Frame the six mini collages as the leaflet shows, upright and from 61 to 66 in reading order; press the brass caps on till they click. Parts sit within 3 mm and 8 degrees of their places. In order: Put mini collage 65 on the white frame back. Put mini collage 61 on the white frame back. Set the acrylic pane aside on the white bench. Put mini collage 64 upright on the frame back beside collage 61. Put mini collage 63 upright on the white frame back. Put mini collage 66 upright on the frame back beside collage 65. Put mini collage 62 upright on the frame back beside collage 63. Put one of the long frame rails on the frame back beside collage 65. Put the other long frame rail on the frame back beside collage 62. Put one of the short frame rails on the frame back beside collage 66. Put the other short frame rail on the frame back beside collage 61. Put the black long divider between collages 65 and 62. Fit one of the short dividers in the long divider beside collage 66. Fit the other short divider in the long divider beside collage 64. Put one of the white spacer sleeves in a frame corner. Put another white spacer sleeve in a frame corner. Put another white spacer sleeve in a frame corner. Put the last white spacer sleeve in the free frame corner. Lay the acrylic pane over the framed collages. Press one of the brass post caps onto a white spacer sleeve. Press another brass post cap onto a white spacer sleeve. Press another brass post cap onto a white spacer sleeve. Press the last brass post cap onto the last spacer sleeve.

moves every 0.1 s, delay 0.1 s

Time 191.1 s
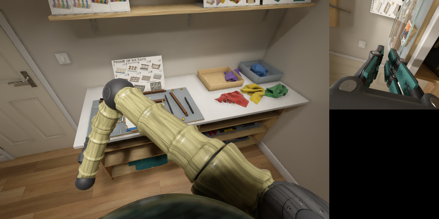C544 R393678371477500597500600500013e461578352 E476544

R499521504
R498515510
R496507516
R495501521
R495500522e510504509
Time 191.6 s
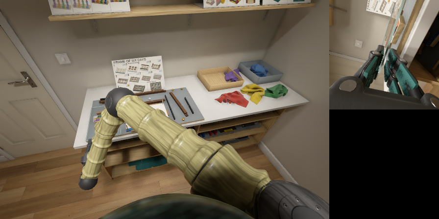C544 R392686376477500597500600500013e462584351 E476544

R495499519e514508512
R497500513e514507511
R499499507
hold
hold
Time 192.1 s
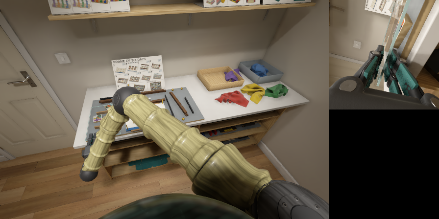C544 R390685383477500597500600500013e466586355 E476544

R500501499499500500487
hold
hold
R500499500
hold
